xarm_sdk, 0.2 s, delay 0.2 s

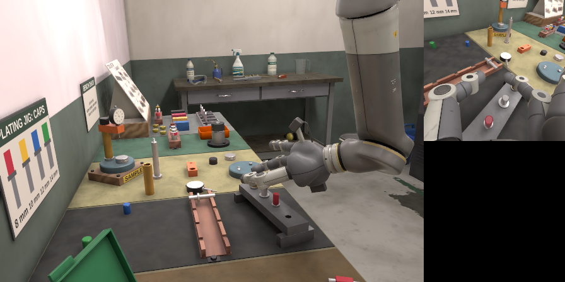R 531 -120 117, 75 -57 -35, -59 -80 4, 34, tips 0 -29 176, 30 122 159, 0 27 178, -30 122 159. Camera 687 592 425, -7 -95 -30, -100 9 -4
arm.set_servo_cartesian([531.3, -120.4, 116.7, 173.8, -69.3, -30.6])
arm.set_gripper_position(187)
arm.move_thumb(0.0, -29.4, 175.7)
arm.move_index(30.3, 122.1, 159.4)
arm.move_middle(0.0, 27.4, 178.5)
arm.move_ring(-30.3, 122.2, 159.0)

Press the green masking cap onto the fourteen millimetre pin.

arm.set_servo_cartesian([622.8, -101.8, 124.1, 174.6, -63.3, -22.2])
arm.move_thumb(0.0, -29.1, 175.7)
arm.move_index(30.3, 124.4, 157.5)
arm.move_middle(0.0, 27.5, 178.4)
arm.move_ring(-30.3, 124.0, 157.5)
